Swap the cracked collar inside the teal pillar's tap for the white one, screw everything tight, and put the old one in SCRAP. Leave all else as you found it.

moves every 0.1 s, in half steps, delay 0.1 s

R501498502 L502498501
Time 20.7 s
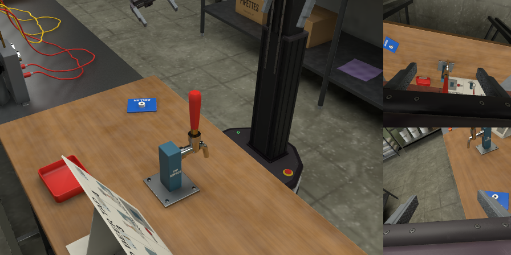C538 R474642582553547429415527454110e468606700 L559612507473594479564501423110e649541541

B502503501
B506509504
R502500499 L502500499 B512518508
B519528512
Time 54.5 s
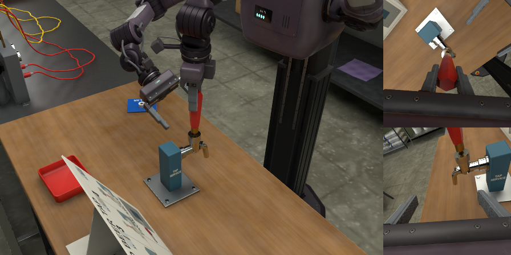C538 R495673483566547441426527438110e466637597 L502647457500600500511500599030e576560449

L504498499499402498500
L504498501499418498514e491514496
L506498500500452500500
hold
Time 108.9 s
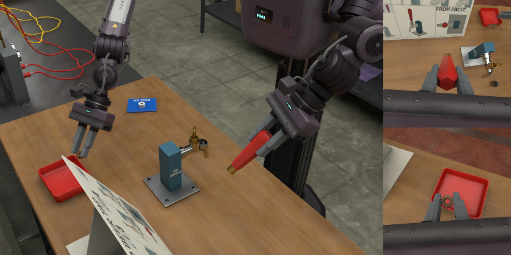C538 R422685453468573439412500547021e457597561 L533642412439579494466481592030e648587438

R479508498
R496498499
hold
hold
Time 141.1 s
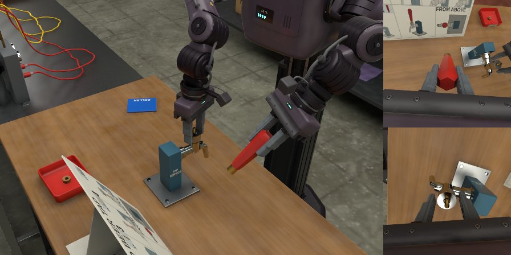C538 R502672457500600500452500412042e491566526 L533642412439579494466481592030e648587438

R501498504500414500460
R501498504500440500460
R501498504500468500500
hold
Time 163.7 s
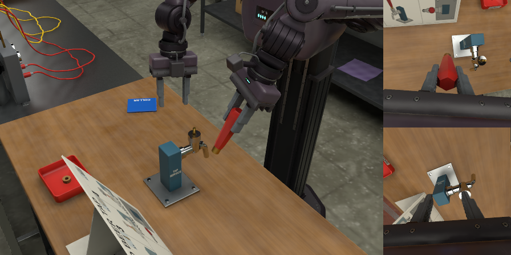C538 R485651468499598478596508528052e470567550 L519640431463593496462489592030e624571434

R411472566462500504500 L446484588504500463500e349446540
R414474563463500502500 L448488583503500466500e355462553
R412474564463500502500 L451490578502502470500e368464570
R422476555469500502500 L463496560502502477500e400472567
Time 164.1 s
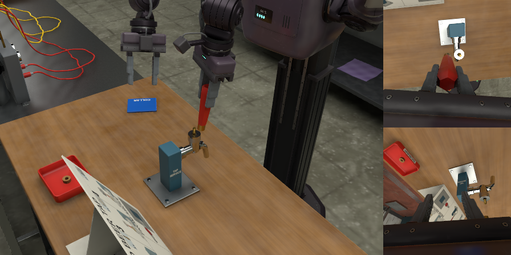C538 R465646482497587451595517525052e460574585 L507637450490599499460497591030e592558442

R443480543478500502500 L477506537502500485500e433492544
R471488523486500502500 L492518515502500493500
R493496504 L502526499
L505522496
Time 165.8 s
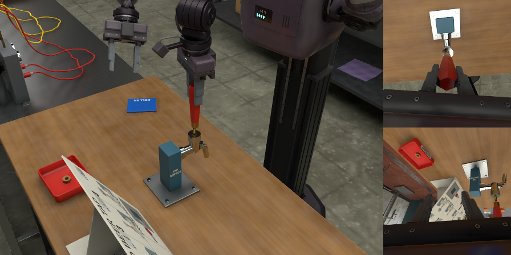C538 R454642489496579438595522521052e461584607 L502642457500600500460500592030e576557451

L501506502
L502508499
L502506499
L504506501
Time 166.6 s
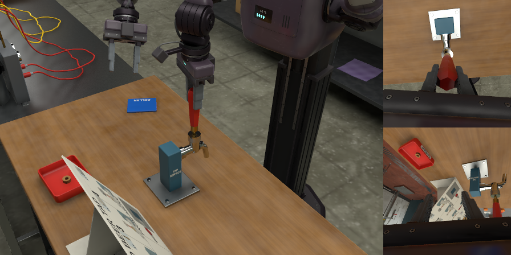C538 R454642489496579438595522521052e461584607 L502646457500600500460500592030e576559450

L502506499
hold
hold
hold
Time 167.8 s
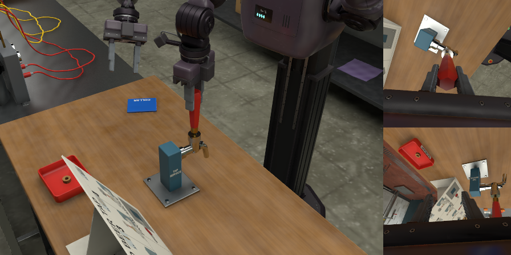C538 R454642489496579438595522521052e461584607 L501646457500600501561499579030e576552456

L506504498498610501500e497500503
L506504498498610501500e496504499
L503504497498610501500e496504501
L503504497498610501500e494504502
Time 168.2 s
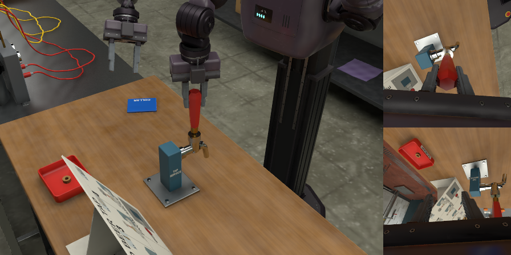C538 R454642489496579438595522521052e461584607 L502646457500600501600500507030e576551457

L503504497498610501500e496504499
L503504497499608502500
L503504497499608502500e497498503
L504504499497610503500e495506497
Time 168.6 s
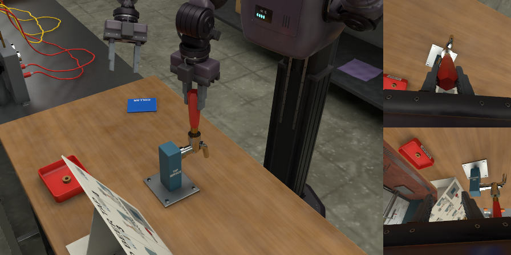C538 R454642489496578438595522521052e461584607 L502646457500600501572501431030e576550458

L503504497499610502500e495506497
L503504497498610501500e496504499
L504504499498610501500e494504500
L504504499499610502500e496504499
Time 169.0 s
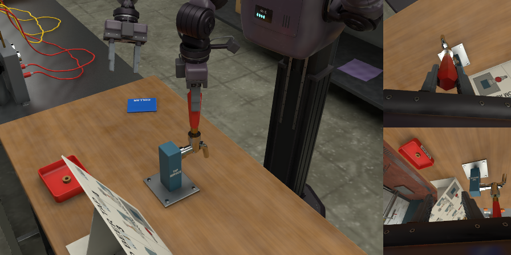C538 R454642489496579438595522521052e461584607 L502647457500600501497501400030e576551458

L504504499499610502500e496504499
L504504499500610500500e495502504
L502504499500608500500e493502504
L504504499500608500500e494504500
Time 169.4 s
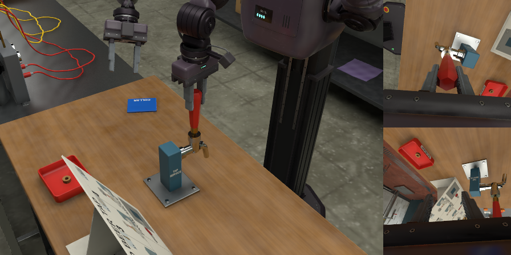C538 R454642489496579438595522521052e461584607 L502647457500600500423500436030e576550458

L504504499500600500500
L504504499500582500514e494496510
L504504501498548501500
hold
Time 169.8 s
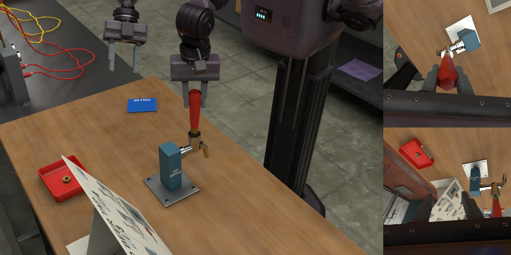C538 R454642489496579438595522521052e461584607 L502647456500600501400500503030e576549459

L504502499500504500500
hold
L504498501
hold
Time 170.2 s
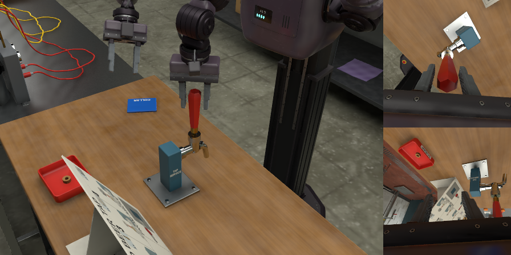C538 R454642489496579438595522522052e461584607 L502647456500600500401500511044e576549459

hold
hold
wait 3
L502498501
hold
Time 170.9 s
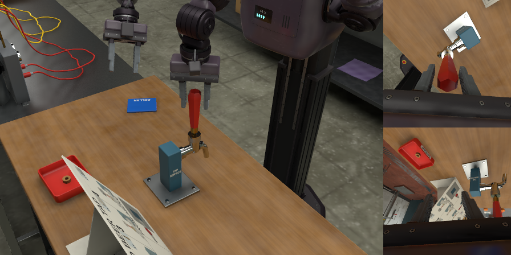C538 R454642489496579438595522521052e461584607 L502647457500600500401500511044e576549459

hold
hold
L504500501500454500500
L504500501500406500500
L502500499500392500500
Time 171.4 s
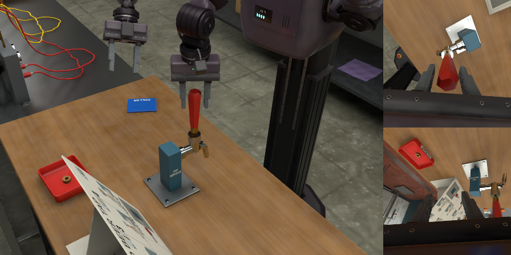C538 R454642489496579438595522521052e461584607 L502647457500600500401500486044e576550458

L502498499500392500500
L504498501500392500500
L504498501500392500500
L504500501500392500500
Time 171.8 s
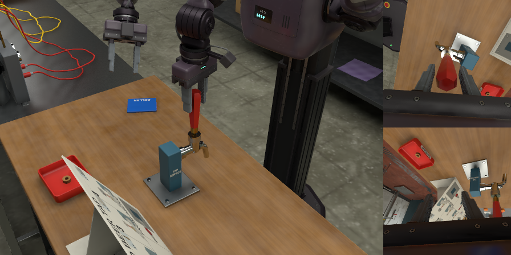C538 R454642489496579438595522521052e461584607 L502647457500600500444501417044e576556453

L502500501500392500500
L502498499498392501500e494512493
L504498499498392501500e496502501
L504500501500394500500e495498505
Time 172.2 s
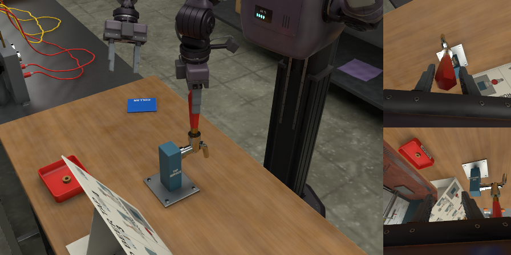C538 R454642489496579438595522522052e461584607 L502647456500600500524500403044e575560449

L502500501500392500500e495502504
L502498501500392500500e494502502
L504498501500392500500e497500503
L504498499500392500500e496502501
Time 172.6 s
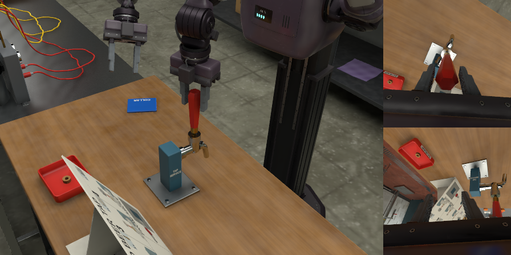C538 R454642489496578438595522521052e461584607 L502647457500600500588500453044e575560449

L504498501500392500500e496504499
L504498501500392500500e496504499
L504500501500392500500e495500504
L502500499500392500500e495502504
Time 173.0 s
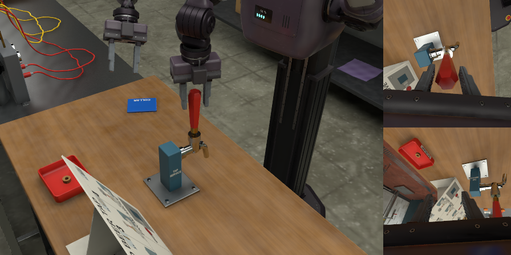C538 R454642489496579438595522521052e461584607 L502647457500600500594500534044e576560449

L502498499500392500500e494502502
L502498501500390500500e495500504
L504498501500392500500e494502502
L504498501500392500500e495500504
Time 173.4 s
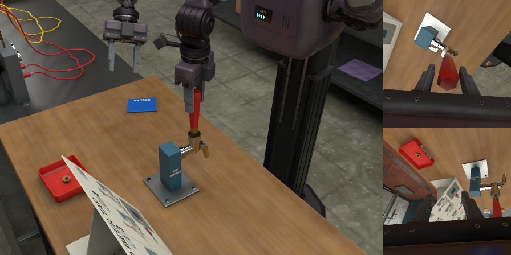C538 R454642489496579438595522521052e461584607 L502647457500600500538500593044e575560449

L504498499500396500460
L504500501500414500460e494504502
L504500499500438500460e496494507
L502498501500468500460
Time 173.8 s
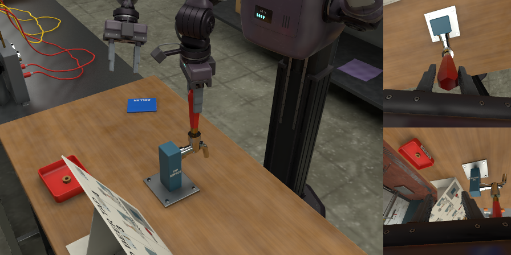C538 R454642489496579438595522521052e461584607 L502647457501600500468500595033e575560449

hold
hold
L504498499501500502500
hold
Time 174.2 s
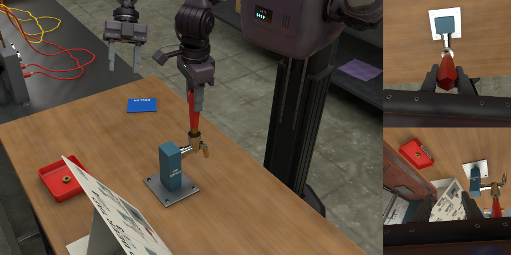C538 R454642489496579438595522521052e461584607 L502647457501600500460500592031e575560450

hold
L502498501
hold
hold
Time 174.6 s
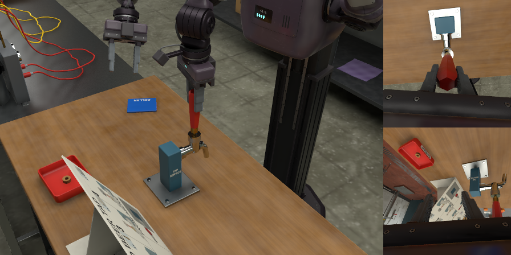C538 R454642489496579438595522522052e461584607 L502647457500600500460500591031e575560449

hold
L504498501500534500500
L504498501500572500500
L502498501500592500500e498478521
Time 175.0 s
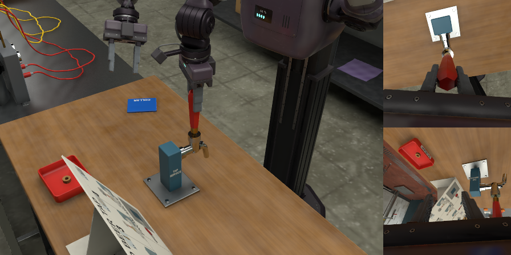C538 R454642489496579438595522521052e461584607 L502647457500600500478500597031e575559450

L504498501500602500500
L504498501500608500500
L504498501500608500500e497476526
L504498499500608500500
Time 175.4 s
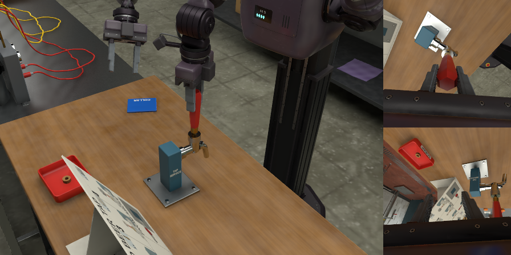C538 R454642489496579438595522521052e462584607 L502647457500600500554500584031e576554454

L504498501500608500500e496490516
L504498501500608500500e495500504
L504498499500608500500
L504498499500608500500e493500504
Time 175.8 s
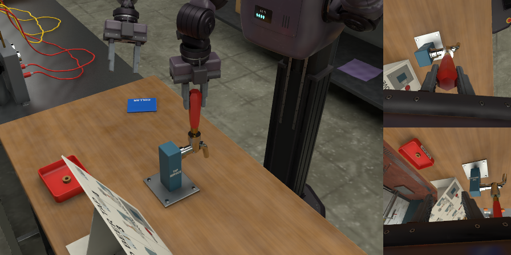C538 R454642489496579438595522521052e461584607 L502647457500600500599500517031e576551457

L504498501498608501500e494506500
L504498499500608500500e492504502
L504498499500608500500e492502502
L504498499498610501500e492504500
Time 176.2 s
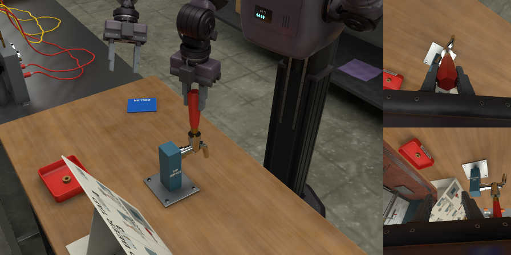C538 R454642489496579438595522521052e461584607 L502647457500600501579501438031e576550457

L504498499498608501500e492504502
L504498499498608501500e493502504
L504498499498610501500e493502504
L504498499498608501500e493500504
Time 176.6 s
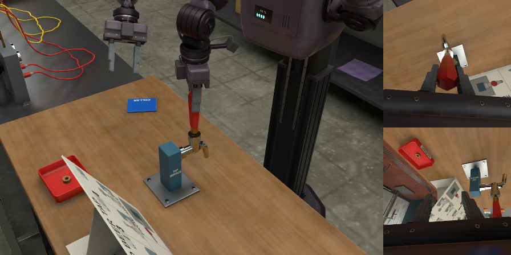C538 R454642489496579438595522521052e461584607 L502647457500600501506501400031e576551457

L504498499498608501500e493500506
L504498499498608501500e493500506
L502498499500608500500e494504502
L502498499500608500500e494504500
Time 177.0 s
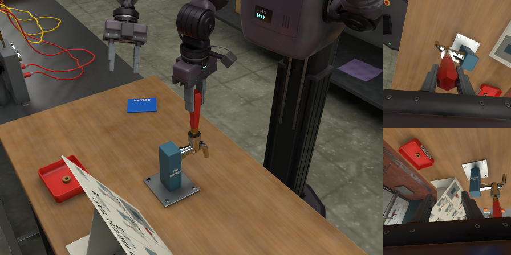C538 R454642489496579438595522521052e461584607 L502647457500600500430500428031e576550458

L504498501500608500500e495498505
L504498501500598500500
L504498501500582500513
L504498501500546500500
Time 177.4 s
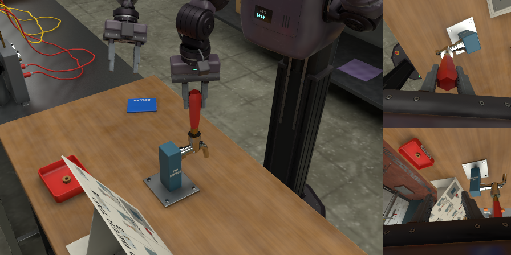C538 R454642489496579438595522522052e461584607 L502647457500600500400500497031e576549459

L504498501500514500500
hold
hold
hold
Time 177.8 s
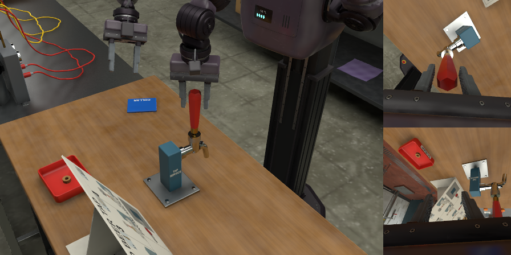C538 R454642489496579438595522521052e461584607 L502647457500600500401500511044e576548461

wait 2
L504498501500454500500
L504498501500408500500
L502500499500392500500
L502500499500392500500
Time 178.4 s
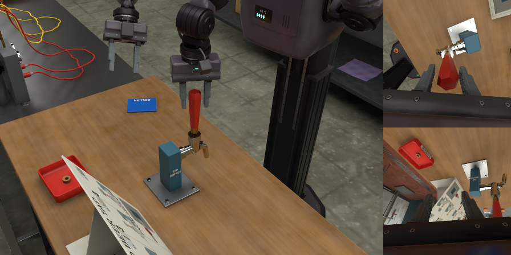C538 R454642489496579438595522521052e461584607 L502647457500600500403500476044e576550458

L504498499500392500500
L504498499500392500500
L502498501498392501500
L504500501498392501500
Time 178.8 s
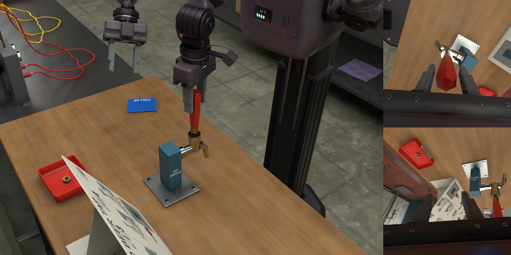C538 R454642489496579438595522521052e461584607 L502647457500600501453501412044e576556452

L504500501500392500500
L504498499500392500500e495512495
L502498499500392500500e496502501
L502498501500392500500e495498504
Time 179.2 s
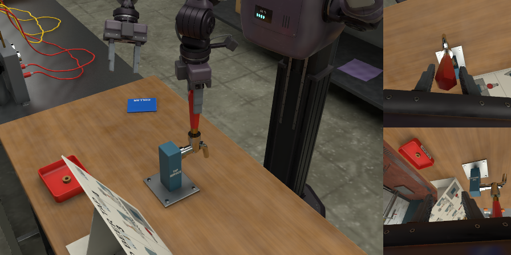C538 R454642489496579438595522521052e461584607 L502647456500600500534500406044e575560449

L502500501500392500500e497500503
L504500501500394500500e497502503
L504498501500392500500e497500503
L504498499498392501500e494502502
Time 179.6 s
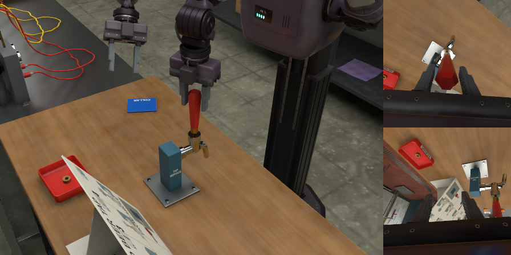C538 R454642489496579438595522521052e461584607 L502647457500600500592500462044e575560449

L504498501498392501500e495500504
L502500501500392500500e494506500
L502498501500392500500e494504502
L504498499500390500500e496502501
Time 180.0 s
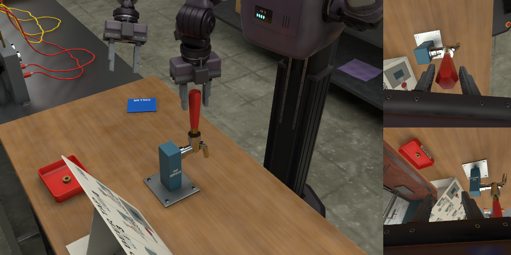C538 R454642489496579438595522521052e462584607 L502647457500600499590500543044e575560449

L504500499500392500500e496502501
L504500501501392502500e497498503
L504500501500392500500e496502501
L504498501500396500460e495500504
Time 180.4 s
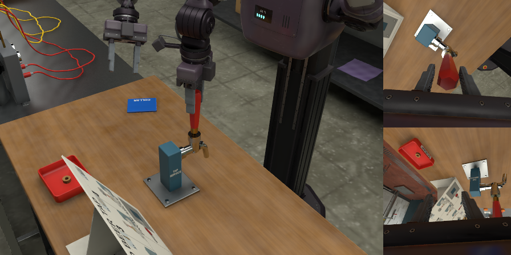C538 R454642489496579438595522521052e461584607 L502647457500600500528500596044e575560449

L502498501500414500460
L502498499500438500460e495508497
L502500499501468502500
L504500501500490500466
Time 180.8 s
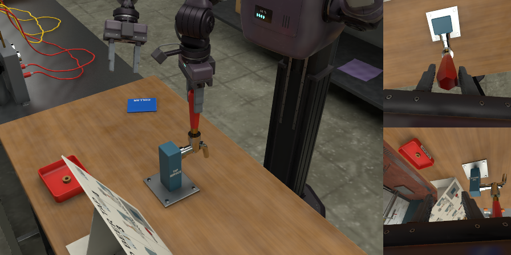C538 R454642489496579438595522521052e461584607 L502647457501600500464501593034e575560449

L504500501
hold
hold
hold
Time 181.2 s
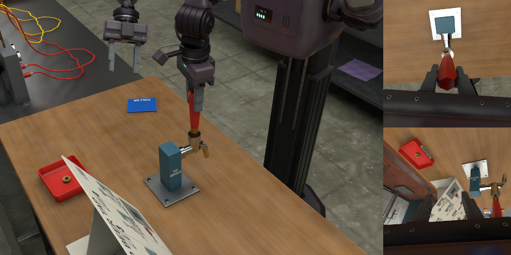C538 R454642489496579438595522521052e461584607 L502647457501600500460501591032e575560449

L504500499501536502500
L504500499501572502500
L504500501500592500500e497480519
L502500501500602500500
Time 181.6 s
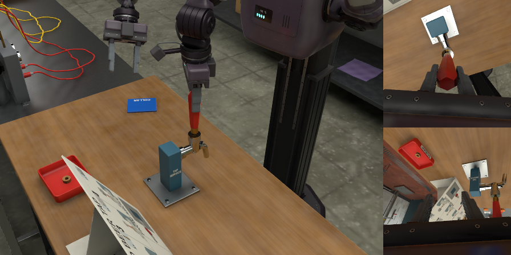C538 R454642489496579438595522521052e461584607 L502647457500600500495500600032e576559449

L502500501500608500500
L504500501500610500500e494476524
L504500501500608500500
L504500501500608500500
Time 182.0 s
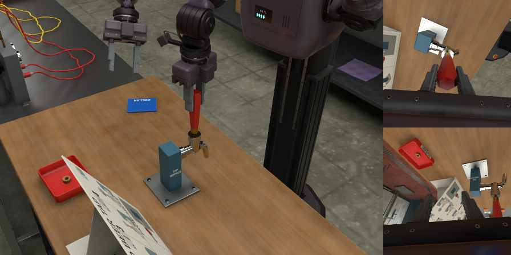C538 R454642489496579438595522521052e461584607 L502647457500600500570500571032e576554454

L504500501500608500500
L504500499500608500500e494498508
L504500499498608499500e494506500
L504500499498608501500e492504502
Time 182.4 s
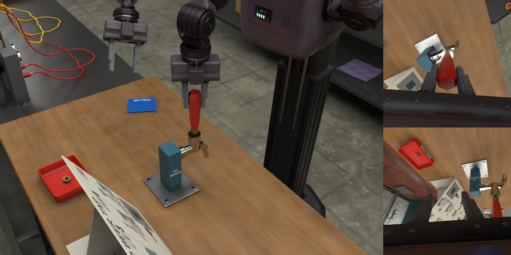C538 R454642489496579438595522521052e461584607 L502647457500600500600500496032e576550457

L506500498500608500500e494504502
L504500499500608500500e494506500
L504500499498608501500e490504503
L504500499498608501500e490502503
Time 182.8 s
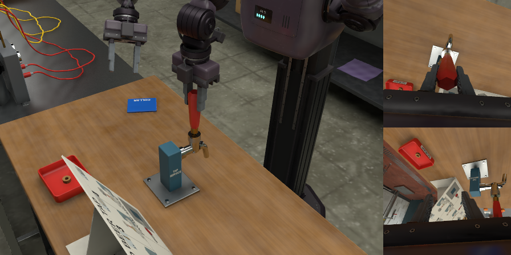C538 R454642489496579438595522521052e461584607 L502647457500600501564501423032e576551457

L504500499498608501500e493502504
L504500499498608501500e491500507
L504500499498608501500e491502505
L504500499498608501500e492504500
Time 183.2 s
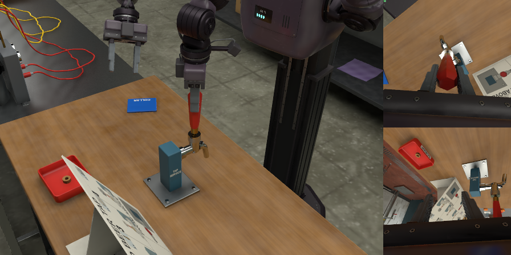C538 R454642489496579438595522521052e461584607 L502647457500600501485501401032e576550458

L502500499500608500500e492504500
L502500499500608500500e492502502
L502500499500608500500e495502504
L502500499500606500500e496506499
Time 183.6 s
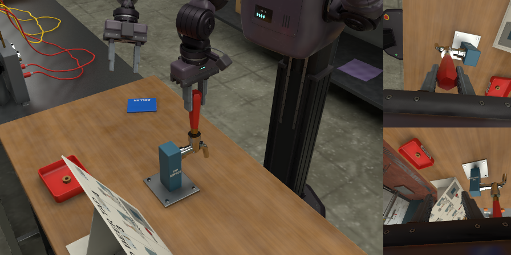C538 R454642489496579438595522522052e461584607 L502647457500600500417501444032e576550458

L504500499500596500500
L504500501501582502512
L504500501500548500500
L502500501500516500500
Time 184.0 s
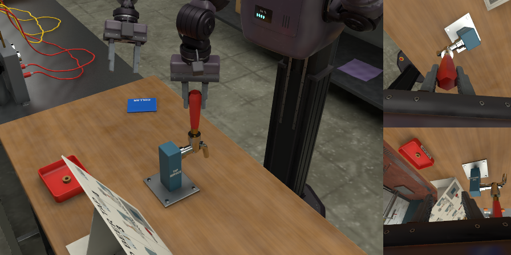C538 R454642489496579438595522521052e461584607 L502647457500600500400500508032e576549459

hold
hold
L504498499
hold
hold
